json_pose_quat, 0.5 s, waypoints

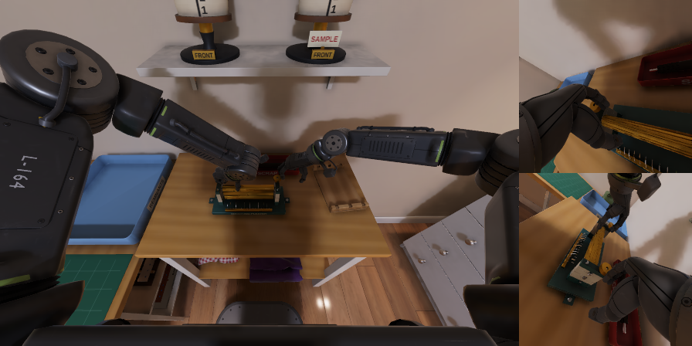R 518 -115 116, 1 1 -100, 27 96 1, 50, tips 12 7 104, 16 69 105, 5 71 105, -8 34 55, -18 32 49. L 498 95 117, 0 0 -100, -68 -74 0, 51, tips 13 -7 104, 20 -71 105, 11 -72 105, -8 -34 55, -18 -33 50. Base. Head 0 49. Camera 138 -5 585, 65 0 -76, 0 -100 0
{"right": {"position": [0.518, -0.115, 0.116], "rotation": [0.003, 0.137, 0.991, 0.004], "gripper": 0.050, "thumb": [0.012, 0.007, 0.104], "index": [0.016, 0.069, 0.105], "middle": [0.005, 0.071, 0.105], "ring": [-0.008, 0.034, 0.055], "little": [-0.018, 0.032, 0.049]}, "left": {"position": [0.498, 0.095, 0.117], "rotation": [0.002, -0.932, 0.363, -0.002], "gripper": 0.051, "thumb": [0.013, -0.007, 0.104], "index": [0.020, -0.071, 0.105], "middle": [0.011, -0.072, 0.105], "ring": [-0.008, -0.034, 0.055], "little": [-0.018, -0.033, 0.050]}, "base": [0.000, 0.000, 0.000], "head": [0.002, 0.852]}

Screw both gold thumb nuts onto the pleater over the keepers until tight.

{"right": {"position": [0.489, -0.085, 0.115], "rotation": [0.002, 0.131, 0.991, -0.001], "gripper": 0.052, "thumb": [0.012, 0.008, 0.104], "index": [0.020, 0.072, 0.105], "middle": [0.007, 0.074, 0.106], "little": [-0.017, 0.032, 0.050]}, "left": {"position": [0.483, 0.135, 0.115], "rotation": [0.001, -0.935, 0.356, 0.000], "gripper": 0.052, "index": [0.020, -0.072, 0.105], "middle": [0.004, -0.071, 0.105], "ring": [-0.008, -0.033, 0.055], "little": [-0.018, -0.033, 0.049]}, "base": [-0.001, 0.001, 0.004], "head": [0.004, 0.851]}
